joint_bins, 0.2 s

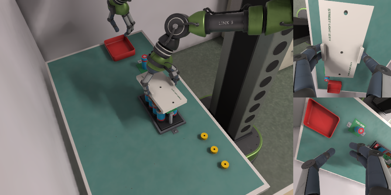R joints 1 -20 103 -36 -62 -115, 363 -285 904, 0 0 -100, -58 82 0, 35, tips 0 -26 145, 12 26 146, -12 26 146. L joints -39 -15 95 -33 -53 -124, 357 57 876, 0 0 -100, 100 6 0, 90, tips 0 53 145, 12 -54 147, -12 -54 147. Torso joints 829. Base. Camera 635 618 1557, -24 -60 -76, -90 43 -6

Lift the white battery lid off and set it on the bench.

128 128 128 128 128 128 72 128 128 128 128 128 128 128 128 128 160 130 126 132 132 119 153 128 128 128 128 128 128 128 128 128 128 128 128 128
